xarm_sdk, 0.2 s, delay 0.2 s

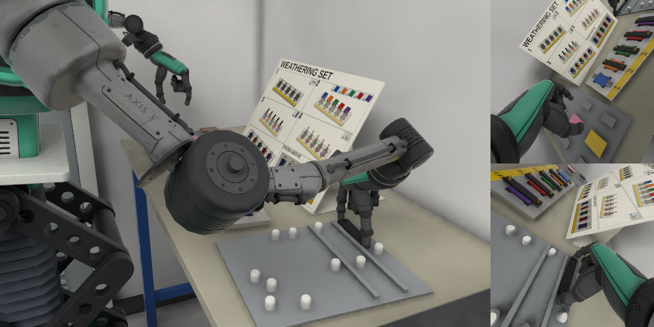R 542 -203 19, 0 0 -100, 19 98 0, 61, tips 15 -6 124, 15 97 125, 7 44 71, -10 41 63, -22 40 57. L 371 386 155, 0 0 -100, -86 50 0, 35, tips 15 -12 124, 15 -81 126, 7 -43 74, -10 -40 66, -21 -39 60. Base. Camera 65 -768 413, 39 85 -35, 91 -41 0
right.set_servo_cartesian([542.5, -203.4, 19.0, 180.0, 0.1, 169.0])
right.set_gripper_position(541)
right.move_thumb(15.2, -5.6, 124.2)
right.move_index(15.1, 97.3, 125.4)
right.move_middle(6.7, 43.7, 70.8)
right.move_ring(-9.9, 40.9, 63.2)
right.move_little(-21.7, 39.7, 57.4)
left.set_servo_cartesian([370.9, 385.7, 155.2, -179.9, 0.0, -120.3])
left.set_gripper_position(310)
left.move_thumb(14.9, -12.2, 124.3)
left.move_index(15.4, -81.2, 125.7)
left.move_middle(6.6, -43.3, 73.9)
left.move_ring(-9.8, -40.4, 65.8)
left.move_little(-21.4, -38.9, 59.6)
base.move(0.0, 0.0, 0.0)

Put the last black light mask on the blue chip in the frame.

right.set_servo_cartesian([553.7, -192.2, 18.7, 180.0, 0.0, 157.3])
right.set_gripper_position(411)
right.move_thumb(15.1, -0.9, 125.0)
right.move_index(15.1, 93.2, 126.1)
right.move_middle(6.6, 43.7, 70.7)
right.move_ring(-10.0, 41.1, 63.1)
right.move_little(-21.5, 39.7, 57.3)
left.set_gripper_position(313)
left.move_thumb(15.1, -11.8, 124.3)
left.move_middle(6.6, -43.3, 74.0)
left.move_ring(-9.9, -39.9, 65.2)
left.move_little(-21.2, -38.9, 59.6)
base.move(-0.1, 0.0, 0.0)
